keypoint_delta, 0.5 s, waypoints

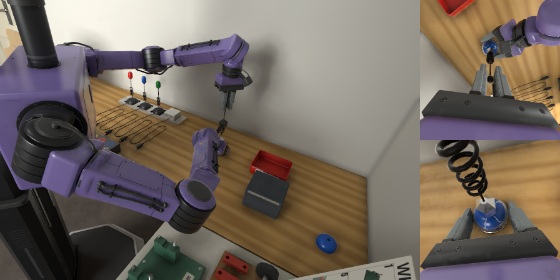R 103 609 817, 32 64 69, 91 0 -42, 71. L 104 413 819, 0 100 0, -93 0 -37, 17. Base. Camera 627, 6 57 82, 99 -11 0

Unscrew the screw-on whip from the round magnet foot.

R500500500509500496491500505 L500500500536500495465500508 B500500500
